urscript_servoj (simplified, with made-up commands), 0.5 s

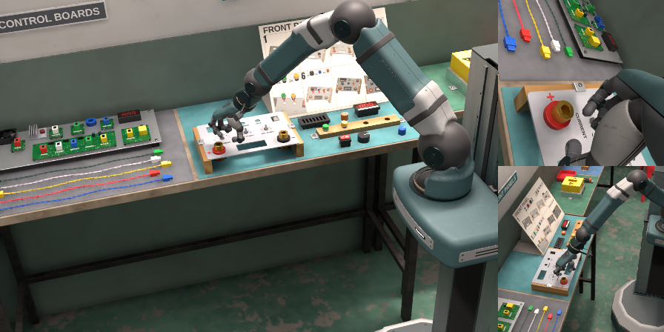R joints 51 38 97 9 0, 464 -482 80, -1 1 -100, 63 -78 -1, 22, tips 17 21 107, 17 72 107, 6 44 74. Torso joints 587. Base. Camera 742 1171 1117, -16 -81 -56, -97 24 -6
servoj([0.8977, 0.6634, 1.6885, 0.1521, -0.0031])
rq_move(197)
set_thumb([0.017, 0.021, 0.107])
set_index([0.017, 0.072, 0.107])
set_middle([0.006, 0.044, 0.074])
set_torso([0.587])
set_base([0.000, 0.000, 0.0000])

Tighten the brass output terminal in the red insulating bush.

servoj([0.8640, 0.7435, 1.6235, 0.1306, 0.0063])
set_thumb([0.016, 0.021, 0.106])
set_index([0.016, 0.072, 0.107])
set_base([0.000, 0.000, 0.0002])
